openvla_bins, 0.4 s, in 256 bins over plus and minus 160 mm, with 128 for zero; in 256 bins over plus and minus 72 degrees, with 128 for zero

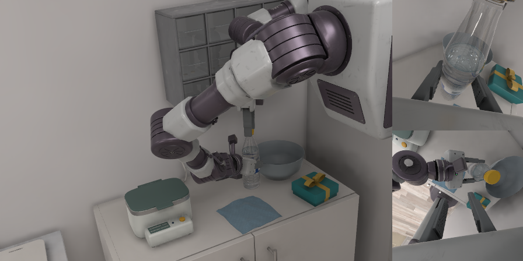R 162 4 1250, 10 90 42, 27 -43 86, 44. L 190 107 1405, 54 0 84, 83 15 -53, 56. Camera 1607, -10 -90 -42

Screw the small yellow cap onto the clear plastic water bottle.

128 128 127 128 128 128 108 93 120 161 126 113 121 128
